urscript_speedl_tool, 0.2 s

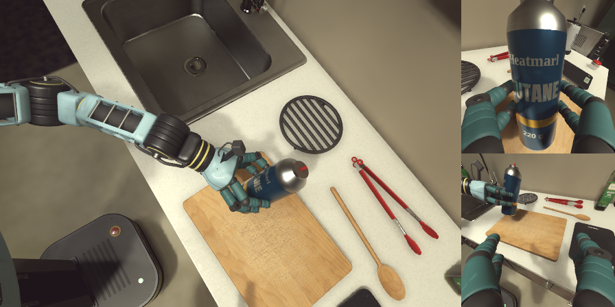R 71 549 -160, 45 48 75, 85 3 -53, 112, tips 19 -66 131, 19 66 131, -19 66 131, -19 -66 131. L 113 595 143, 85 40 -34, -25 -25 -93, 58, tips 19 35 130, 19 -39 131, -19 -39 131, -19 35 131. Camera 744, 8 93 35, 100 -8 0

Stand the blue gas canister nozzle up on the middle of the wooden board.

speedl(in_tool([0.000, 0.000, 0.000, 0.00, 0.00, 0.00]), a=5) # right
rq_move(0) # right
set_thumb([0.000, 0.000, 0.000]) # right
set_index([0.000, 0.000, 0.000]) # right
set_middle([0.000, 0.000, 0.000]) # right
set_ring([0.000, 0.000, 0.000]) # right
speedl(in_tool([-0.007, 0.087, 0.084, -0.26, 0.47, 0.43]), a=5) # left
rq_move(157) # left
set_thumb([0.000, 0.000, 0.000]) # left
set_index([0.000, 0.000, 0.000]) # left
set_middle([0.000, 0.000, 0.000]) # left
set_ring([0.000, 0.000, 0.000]) # left
